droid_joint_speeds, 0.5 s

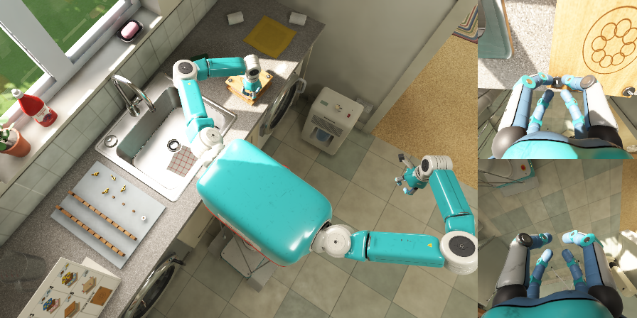R joints 116 84 -118 109 112 -72 96, 419 -381 231, 0 0 -100, 50 -86 0, 26, tips 0 -20 123, 20 0 123, 0 20 123, -20 0 123. L joints 61 75 -69 101 -93 77 93, 451 390 91, 1 0 -100, 59 81 1, 22, tips 0 18 123, 18 0 123, 0 -17 123, -17 0 123. Torso joints 557. Base. Camera -234 -122 1438, 26 24 -93, 62 -78 -3

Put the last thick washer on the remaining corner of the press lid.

[0.00, 0.00, 0.00, 0.00, 0.00, 0.00, 0.00, 0.79, 0.000, 0.000, 0.000, 0.000, 0.000, 0.000, 0.000, 0.000, 0.000, 0.000, 0.000, 0.000, 0.39, -0.04, 0.17, -0.08, 0.27, 0.47, 0.26, 0.76, 0.000, 0.003, 0.000, 0.004, 0.000, 0.000, 0.000, -0.003, 0.001, -0.003, 0.000, 0.001, 0.000, 0.000, 0.000, 0.000]
